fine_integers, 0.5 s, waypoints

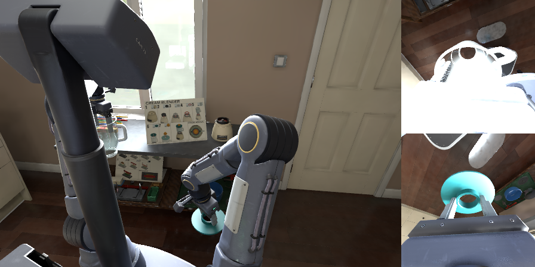R 342 -34 149, 23 -12 -97, 46 89 0, 55. L 414 498 367, 0 0 -100, -9 -100 0, 80. Base. Camera -195 -254 811, 79 37 -48, 43 -90 0
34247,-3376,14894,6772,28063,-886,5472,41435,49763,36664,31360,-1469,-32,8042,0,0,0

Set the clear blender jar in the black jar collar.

34226,-3380,14921,6768,28056,-897,4473,41411,49768,36768,31343,-1467,-20,8376,381,-1001,24
